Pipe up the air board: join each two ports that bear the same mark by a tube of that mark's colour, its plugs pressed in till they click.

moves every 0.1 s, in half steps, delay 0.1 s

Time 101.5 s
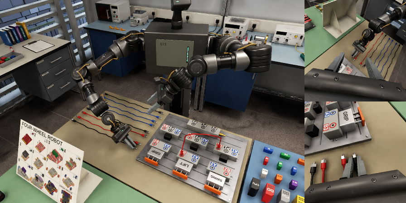C538 R464732441561571465450500414012e389655511 L489658440430571499499500600064e599598438

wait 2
R500472500
R498438502
R492398503498500498500
R485376508497498496500e467434523
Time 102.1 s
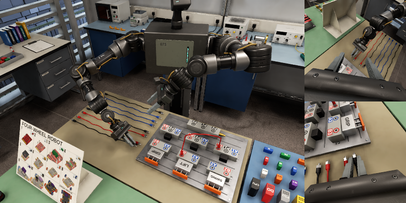C538 R464725441561571464449500414012e388652512 L488658439430571499499500600064e599598438

R476356514495498493500e461424536
R466352519494498489500e459426551
R459350524494498485500e458432569
R453348525491498481500
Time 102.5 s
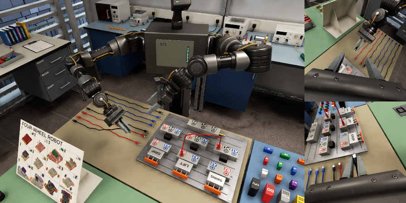C538 R459698444564567462450500413012e381639519 L489658440430571499499500600064e599598438

R454348527489498479500
R454350527489498481500
R455350525491498483500
R459348522494498485500
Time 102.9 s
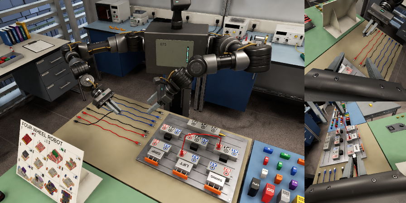C538 R449669449572556459451500413012e374629534 L488658440430571499499500600064e599598438

R466348517e491452536
R475352512497500494500e497448521 L500500500
R487368506
R496388503
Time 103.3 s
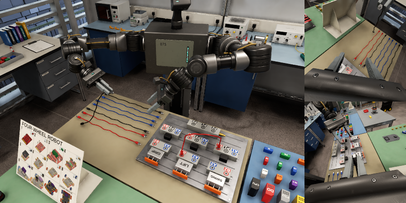C538 R443640452575550457451500413012e372620542 L488658440430571499499500600064e599598438

R500410500
R502428498
R507444495
R515456492
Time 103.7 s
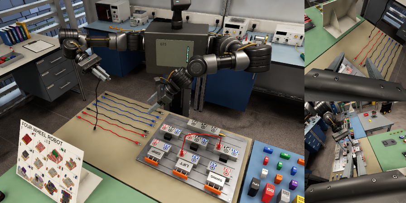C538 R443623452576550457451500413012e373613540 L488658440430571499499500600064e599598438

R524462486 L496502503
R534468483 L488508504
R543470477 L473522508
R548470473 L459534512
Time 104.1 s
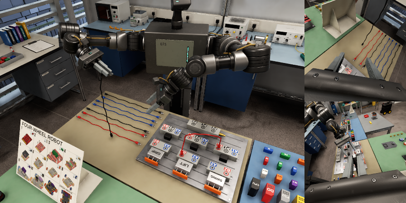C538 R448616450576550457451500413012e375609535 L487659440430571499499500600064e598598438

R554468470 L446542518
R560464467e528464447 L440546519
R565456464e534460442 L438548519
R565446464 L440548519
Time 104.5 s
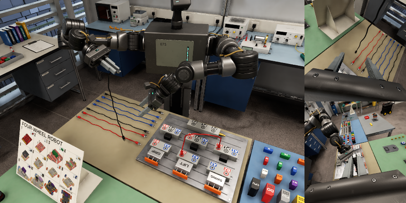C538 R459609443576550458451500413012e379604525 L476667443430571499499500600064e588603437

R549426474 L440546521
R526408486 L440546521
R508400499 L442544519
R500404502 L448540518
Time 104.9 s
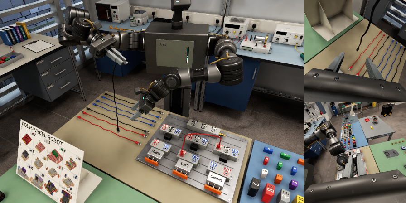C538 R467595438576550458451500413011e386595516 L465676447430571499499500600064e575610437

R500420502 L464528514
R502440500 L481516507
R504466499
hold
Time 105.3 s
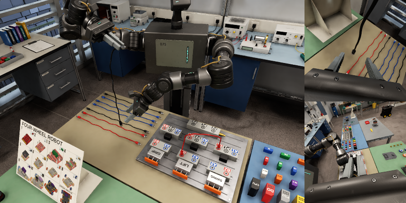C538 R467580439576550458451500413011e391585514 L458681450430571499499500600064e566615438

hold
hold
hold
hold
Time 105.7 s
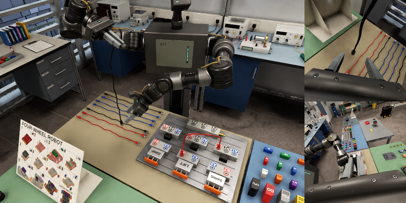C538 R467579439576550457451500413011e392584514 L458681449430571499499500600064e566615438

hold
hold
hold
hold
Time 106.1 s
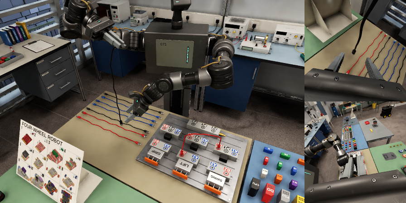C538 R467579439576550457451500413011e392584514 L458681449430571499499500600064e566615438

hold
hold
hold
hold
hold
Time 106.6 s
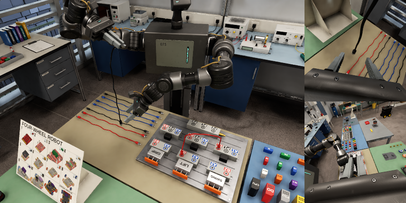C538 R467579439576550457451500413011e392584514 L458681449430571499499500600064e566615438

L496502501500500500493
L492508499500500500486
L486514498
L481520495500500500482
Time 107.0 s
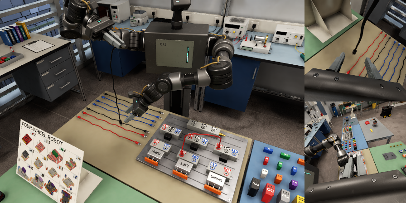C538 R467579439576550457451500413011e392584514 L457682449430571499499500600053e566616438

L477524495
L477526497500500500493
L478524499
L478524499500500500493
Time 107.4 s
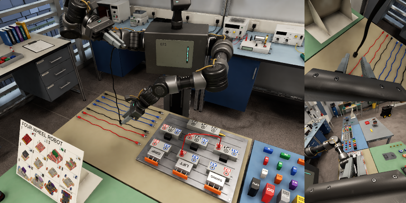C538 R467579439576550457451500413011e392584514 L453687449430571499499500600035e562619439

L480522501
L486516498
L492508499
hold
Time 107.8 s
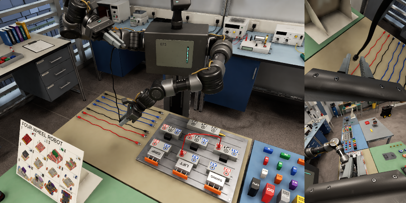C538 R467579439576550457451500413011e392584514 L449691448430571499499500600028e558622441

hold
L500498502498500502496
hold
L500500500500500500500
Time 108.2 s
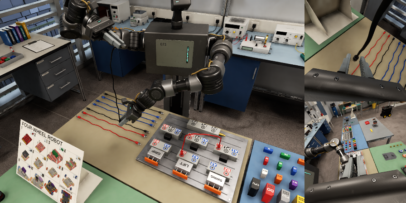C538 R467579439576550457451500413011e392584514 L449691449429571499499500600027e557623441

hold
hold
hold
L502500502500500500476
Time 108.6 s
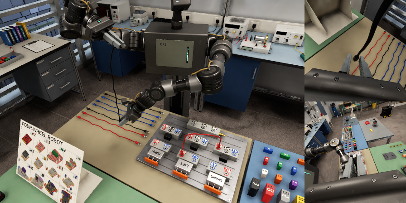C538 R467579439576550457451500413011e392584514 L449691448429571499499500600024e557623441

hold
hold
L500500500
hold
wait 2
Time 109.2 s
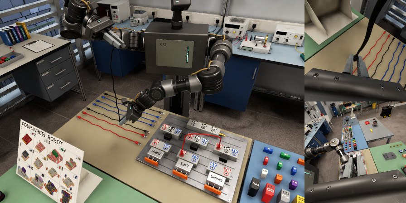C538 R467579439576550457451500413011e392584514 L449691449429571499499500600013e557623441

R500500500498498502500 L502496500
R500502500 L504494499
R502510502493494505500 L514490496e514484496
R507522503485488510500 L527490494
R515540506476482516500e489512506 L549486491
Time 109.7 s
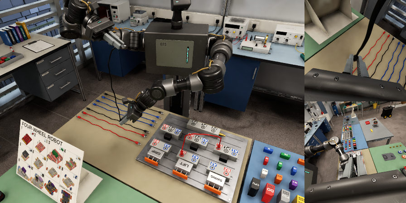C538 R467581439576550458453496412011e392584514 L451690448429571499499500600013e558622441

R527554508469474521500 L569482488
R548568513459466526500 L594476482500498500500
R571578518452460531500 L612472479
R594584522446454534500 L630464476500496500500
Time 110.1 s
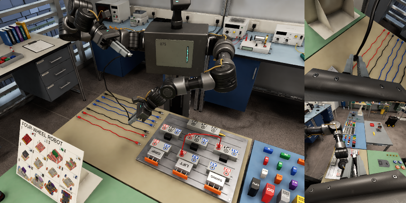C538 R473592441575553460473470409011e390587514 L465686445429571498498500600013e570618437

R609586526445452535500 L638460475500496502500
R618586529443448535500e531506453 L644456476500494502500e648462504
R622586530443448535500 L646454476500494500500
R620586531443448535500 L644452476500492500500
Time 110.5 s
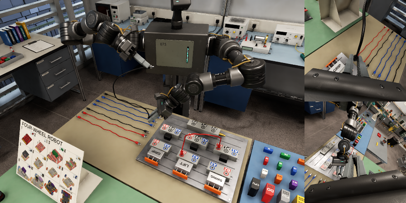C538 R495609445575556464513435425011e393591507 L491678440429570496494500600013e597613435

R618586531442446533500 L644452476500492500500
R618588529442446531500 L646454476502494500500
R617592527442444531500e583506423 L648454474502494500500e648478567
R615594527442444529500 L648456474500494500500e641484578
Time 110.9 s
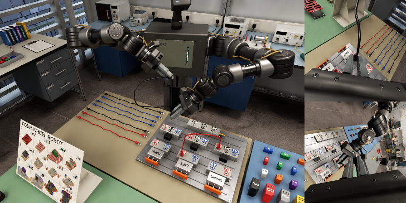C538 R518626451574560469550421465012e405591493 L519669436429570492490500599013e626607442

R611598528442442529500 L648460476500492500500e634494587
R605600529444442529500 L648470476500492500500e627508594
R599604530444442529500 L650478474500494502500e616518600
R593610528443442527500 L649494472500494502500
